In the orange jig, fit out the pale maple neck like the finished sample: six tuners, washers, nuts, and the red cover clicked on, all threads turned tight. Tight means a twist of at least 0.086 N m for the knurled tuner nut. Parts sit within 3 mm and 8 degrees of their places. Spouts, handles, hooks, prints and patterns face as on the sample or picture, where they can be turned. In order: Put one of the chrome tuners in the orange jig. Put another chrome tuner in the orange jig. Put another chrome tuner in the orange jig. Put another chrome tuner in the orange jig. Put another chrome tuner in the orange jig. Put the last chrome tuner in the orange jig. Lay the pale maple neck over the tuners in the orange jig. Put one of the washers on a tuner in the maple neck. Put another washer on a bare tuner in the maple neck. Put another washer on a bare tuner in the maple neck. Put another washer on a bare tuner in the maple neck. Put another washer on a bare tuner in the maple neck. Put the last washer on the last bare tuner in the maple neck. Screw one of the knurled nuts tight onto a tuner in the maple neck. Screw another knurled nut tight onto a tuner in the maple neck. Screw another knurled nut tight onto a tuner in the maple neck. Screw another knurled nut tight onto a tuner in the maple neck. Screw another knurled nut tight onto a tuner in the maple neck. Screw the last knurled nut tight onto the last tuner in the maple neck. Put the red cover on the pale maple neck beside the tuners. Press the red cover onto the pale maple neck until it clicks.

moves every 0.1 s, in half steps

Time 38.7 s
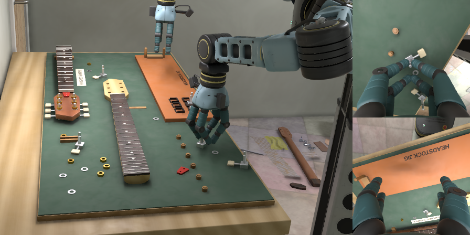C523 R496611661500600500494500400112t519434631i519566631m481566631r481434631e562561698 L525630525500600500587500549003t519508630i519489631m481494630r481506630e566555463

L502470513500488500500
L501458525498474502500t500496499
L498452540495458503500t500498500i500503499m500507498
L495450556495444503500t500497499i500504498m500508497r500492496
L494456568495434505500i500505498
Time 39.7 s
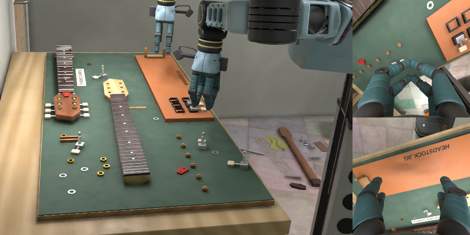C523 R496611661500600500494500400112t519434631i519566631m481566631r481434631e562561698 L522616546496600492532509594000t519505630i519492630m481494630r481506630e543545478

L487490575498428512500
L487494575498428512500i500502499
L487496575497428514500
L485498574499426514500
L483500574499426514500
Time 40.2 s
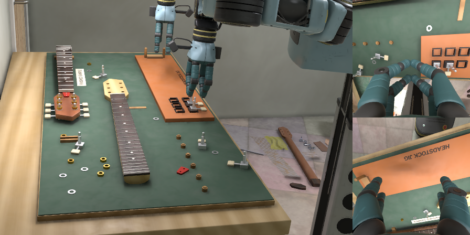C523 R496611661500600500494500400112t519434631i519566631m481566631r481434631e562561699 L518614561494599486480512597000t519505630i519492630m481494631r481507631e530542495

L481504574499428516500
L481506574499428516500
L481508572498428518500
L479512571500428518500
L478514569500430520500
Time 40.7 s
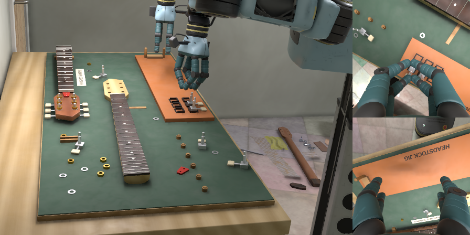C523 R496611661500600500494500400112t519434631i519566631m481566631r481434631e563561699 L514616577491598480432509573000t519505630i519492630m481494631r481507631e523542514

L478520567502432519500e487508585
L477524563502434519500
L481530553503444517500
L486534538501458515500
L491528523502474511500
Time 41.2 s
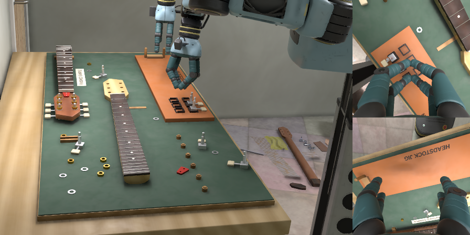C523 R496611661500600500494500400112t519434631i519566631m481566631r481434631e563561699 L509621589489596476407499537000t519505630i519492630m481494631r481507631e521545530

L496516509501486506500
L500506502
hold
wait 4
Lt500499500m500502499r500498499
Lt500504500i500498500m500496499r500503499
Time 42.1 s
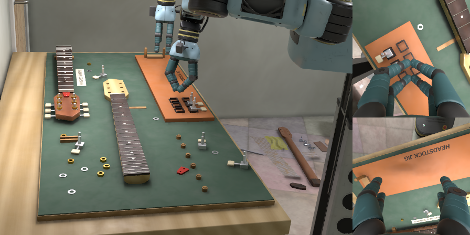C523 R496611661500600500494500400112t519434631i519566631m481566631r481434631e563561699 L508624591488596475405496531000t519505630i519492630m481494631r481507631e521546532

Lt500509500i500493500m500491500r500509500
Lt500510501i500492501m500489501r500510501
Lm500492501
hold
hold
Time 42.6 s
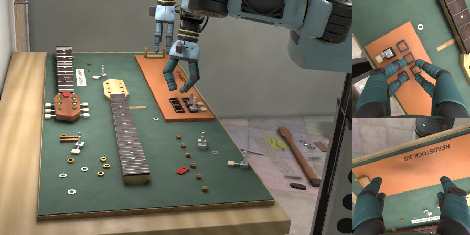C523 R496611661500600500494500400112t519434631i519566631m481566631r481434631e563561699 L508623591488596475405496531016t519516631i519484631m481483631r481517631e521546532

Lm500501500r500500499
L502492498m500501500r500499500
L502480498
L502474498
hold
hold
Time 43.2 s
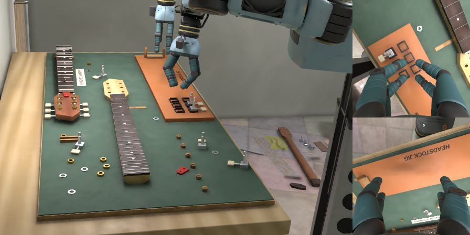C523 R496611661500600500494500400112t519434631i519566631m481566631r481434631e563561699 L508620591488596475405496531016t519516631i519484631m481484631r481516631e521545532

L501496496
Lr500501500
hold
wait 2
L494498489502504498500
L484498476503508496500
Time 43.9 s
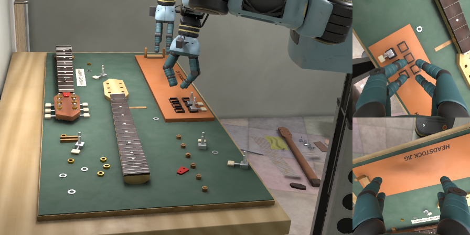C523 R496611661500600500494500400112t519434631i519566631m481566631r481434631e563561699 L508620591488596476405496531016t519516631i519484631m481484631r481517631e521545531

L470498457503514495500
L459498441504520493500
L444498423504526491500
L433498409506530491500
L425498399506534489500
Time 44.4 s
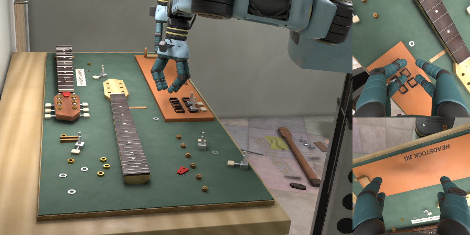C523 R496611661500600500494500400112t519434631i519566631m481566631r481434631e563561699 L499620579490598480411500545016t519516631i519484631m481484631r481517631e521545518

L420498392506536489500
L418500390506538489500
L418500390506538489500
L418500390508538491500
L418500390508538491500
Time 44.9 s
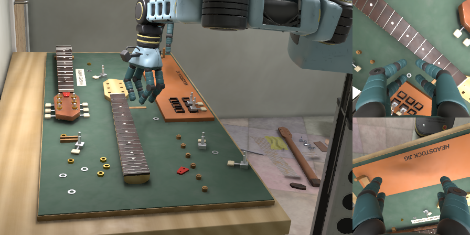C523 R496611661500600500494500400112t519434631i519566631m481566631r481434631e563561699 L481620556495599488426504567016t519516631i519484631m481484631r481517631e526547501

L418500390507538493500e515512464
L418502390507540493500e508510479
L418502392509540494500
L419502394509538496500
L426504403507534495500
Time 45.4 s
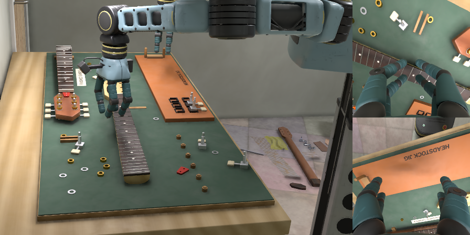C523 R496611661500600500494500400112t519434631i519566631m481566631r481434631e563560699 L464620533498600496448503585016t519516631i519484631m481484631r481517631e529550495

L436506414507530497500
L450508433504524499500
L463508450504518499500
L479506471502512500500
L490502488
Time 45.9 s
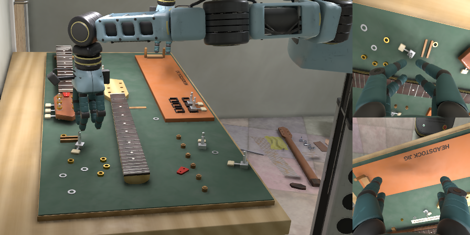C523 R496611661500600500494500400112t519434631i519566631m481566631r481434631e563560699 L453622519501600500463500593016t519516631i519484631m481484631r481517631e526554500

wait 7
L504498501
hold
hold
hold
hold
L504498501
hold
hold
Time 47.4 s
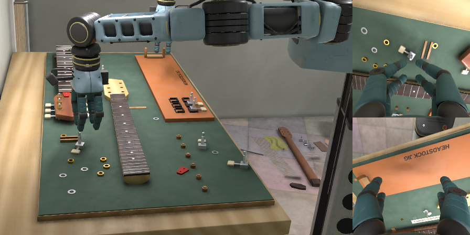C523 R496611661500600500494500400112t519434631i519566631m481566631r481434631e563560699 L453622519500600500464500593016t519516631i519484631m481484631r481517631e526554500

L504510499
L506522499500502500500
L506532499
L504536499
L502528498
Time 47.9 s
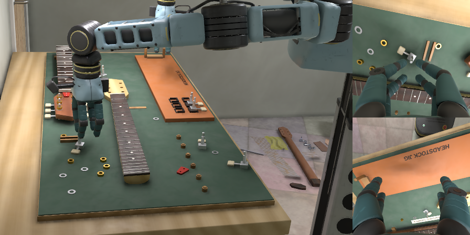C523 R496611661500600500494500400112t519434631i519566631m481566631r481434631e563560699 L453628519500600500464500593016t519516631i519484631m481484631r481517631e526556500

L502520500
hold
L504504501
L504500501
Lt500494500i500505500m500505500r500495500
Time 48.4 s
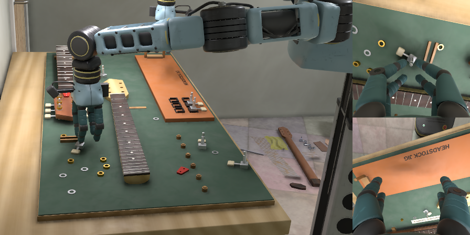C523 R496611661500600500494500400112t519434631i519566631m481566631r481434631e563560699 L453630519500600500464500593016t519516631i519484631m481484631r481517631e526558501

hold
Lt500494500i500505500m500505500r500495500
Lt500494500i500505500m500505500r500494500
Lt500494500i500505500m500505500r500495500
Lt500499500i500500499m500505500r500494500
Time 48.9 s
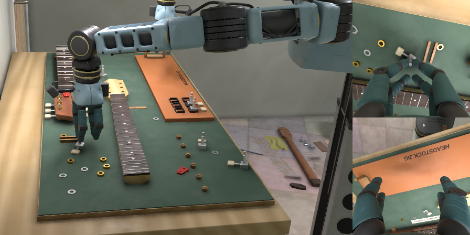C523 R496611661500600500494500400112t519434631i519566631m481566631r481434631e563560699 L453630519500600500464500593004t519508632i519488632m481491631r481509631e526558501

Lt500498499i500503499
Lt500494497i500508497m500505498r500495498
Lt500490496i500513495m500509495r500491495
hold
Li500513495
Lt500492497r500493496
hold
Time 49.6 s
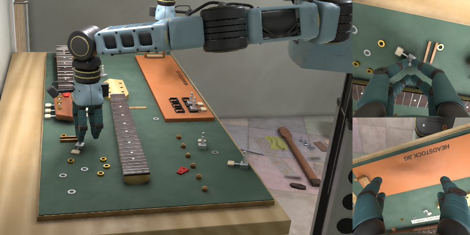C523 R496611661500600500494500400112t519434631i519566631m481566631r481434631e563560699 L453630519500600500464500593003t519507632i519488632m481494630r481506630e526558501

hold
L508488502500502500500
L513478507502504500500
L527468518502512502500
L541462531503520505500
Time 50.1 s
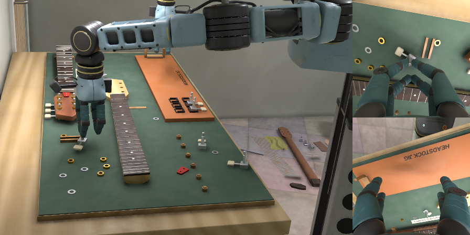C523 R496611661500600500494500400112t519434631i519566631m481566631r481434631e563560699 L455626521499600500468499595003t519507632i519488632m481494630r481506630e527556498

L560462547505532507500
L574464558505538507500
L585470564505544507500
L588476567505546507500
L588480569506546509500
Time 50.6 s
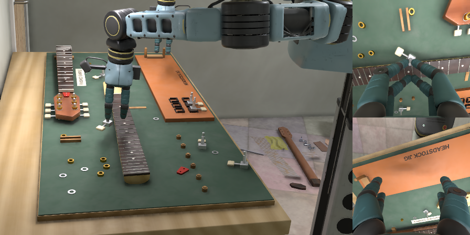C523 R496611661500600500494500400112t519434631i519566631m481566631r481434631e563560699 L470620533494600504496496600003t519507632i519488632m481494630r481506630e534551487

L586486568504546509500e522490474
L586490570504546509500e518490479
L586492570502548509500e513490486
L586496570502548511500
L586498570502548511500
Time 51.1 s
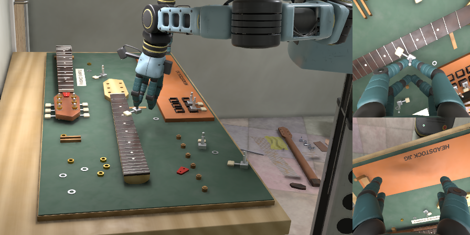C523 R496611661500600500494500400112t519434631i519566631m481566631r481434631e563561699 L487618548488599509530495595003t519507632i519488632m481494630r481506630e538549482

L584502570502546511500
L582502570502546513500
L582506570502546513500
L582508570502546513500
L578512567500542512500
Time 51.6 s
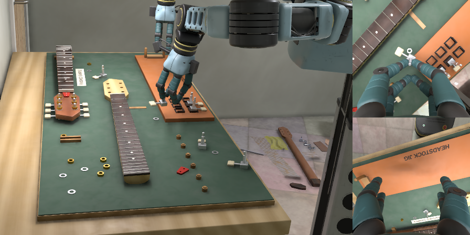C523 R496611661500600500494500400112t519434631i519566631m481566631r481434631e562561699 L504620563482597514560499580003t519507632i519488632m481494630r481506630e537550483

L572516559500538512500
L558520548498532510500
L542520535500524508500e483502523
L524514521
hold
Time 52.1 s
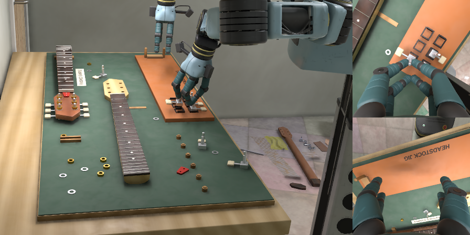C523 R496611661500600500494500400112t519434631i519566631m481566631r481434631e562561699 L513623571479596517574504568003t519507632i519488632m481494630r481506630e533550488

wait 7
L502500498
hold
hold
hold
hold
hold
L502504498502502500500
L503510496504502501500
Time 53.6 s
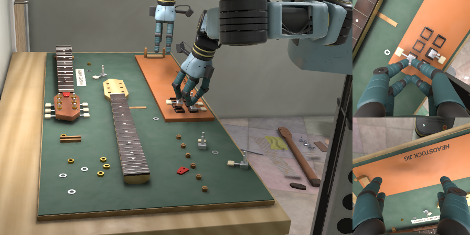C523 R496611661500600500494500400112t519434631i519566631m481566631r481434631e562561699 L514624571479596518574504567003t519507632i519488632m481494630r481506630e533551488

L503514496
L503514496
L502512498502500500500
L502510498
hold
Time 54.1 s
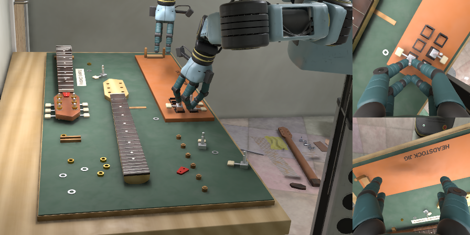C523 R496611661500600500494500400112t519434631i519566631m481566631r481434631e562561699 L514627571479596520574503567003t519507632i519488632m481494630r481506630e534552487

L503502496
L502500498494500499500
L502498500486498497500
L501496504476498495500
L500496508471496494500
